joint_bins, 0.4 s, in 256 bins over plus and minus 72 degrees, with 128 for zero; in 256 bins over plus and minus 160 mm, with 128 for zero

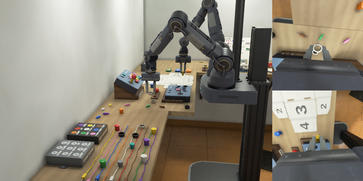R joints 29 15 8 130 -38 34 -80, 309 -318 132, 0 1 -100, -100 0 0, 14. L joints -2 48 11 97 -40 46 -48, 484 120 99, 0 0 -100, 100 1 0, 33. Torso joints 570. Base. Camera 197 1953 640, 20 -94 -28, -98 -20 -2

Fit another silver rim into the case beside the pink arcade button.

129 127 128 128 128 128 127 24 106 132 128 136 128 124 153 53 128 128 128 128
